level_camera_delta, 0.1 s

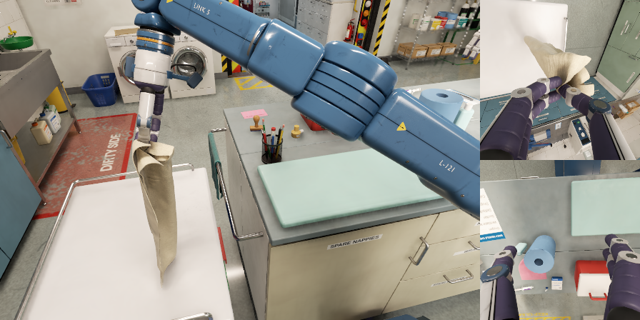R 742 253 856, 0 100 0, -98 0 -21, 126, tips 0 -75 146, 12 74 147, -12 74 147. L -175 258 416, -21 90 -38, 19 -34 -92, 0, tips 0 6 146, 12 -6 147, -12 -6 146. Camera 676, -2 59 80, 100 3 0

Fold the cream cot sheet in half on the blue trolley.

R499500500500500500500 L507506475493497493501t500474484i500522489m500518491
